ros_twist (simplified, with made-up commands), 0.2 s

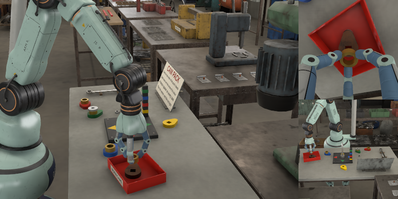R 307 -238 73, 0 0 -100, 72 -70 0, 29, tips 0 -21 146, 21 12 146, -19 11 146. Base. Camera 186 -1155 640, 17 91 -38, 98 -19 0

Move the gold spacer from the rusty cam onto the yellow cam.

twist: {linear: {x: 0.040, y: 0.067, z: 0.014}, angular: {x: 0.00, y: 0.00, z: -0.09}}
gripper: {position: 0.014}
thumb: {thumb_x: 0.000, thumb_y: 0.000, thumb_z: 0.000}
index: {index_x: 0.000, index_y: 0.000, index_z: 0.000}
middle: {middle_x: 0.000, middle_y: 0.000, middle_z: 0.000}
cmd_vel: {linear: {x: 0.000, y: 0.000}, angular: {z: 0.00}}
